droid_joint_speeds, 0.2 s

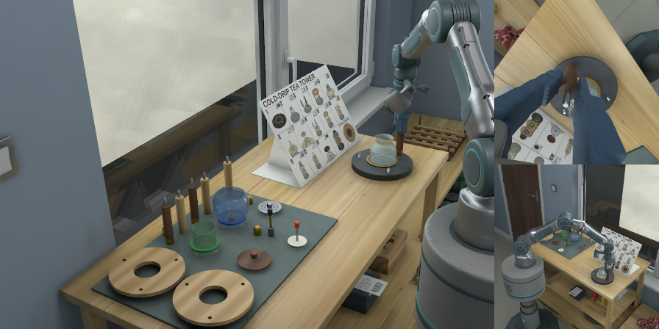R joints 51 50 75 -1 54 -83, 448 -523 123, -1 -1 -100, -54 84 0, 23. Torso joints 205. Base. Camera -190 1222 946, 52 -72 -46, -82 -57 -4

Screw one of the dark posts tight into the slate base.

[-0.04, 0.03, -0.06, -0.01, 0.05, 2.33, 1.00, 0.000, 0.000, 0.000, 0.00]
